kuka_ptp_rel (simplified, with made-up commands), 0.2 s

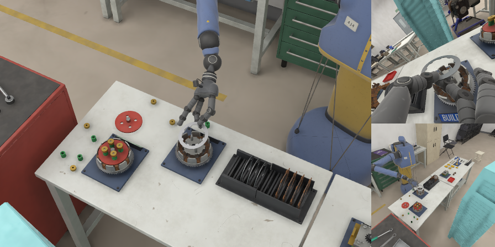R joints 100 63 -114 115 -7 -18 -138, 899 -225 167, 78 50 -39, 23 -79 -56, 32, tips 0 3 169, 15 103 172, -15 12 176. Torso joints 589. Base. Camera 1785 642 1749, -42 -45 -79, -71 71 -3

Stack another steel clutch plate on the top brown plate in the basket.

PTP_REL {A1 1.25, A2 -1.43, A3 -0.47, A4 -0.54, A5 -4.40, A6 -0.65, A7 -0.20}
GRIP(16.7)
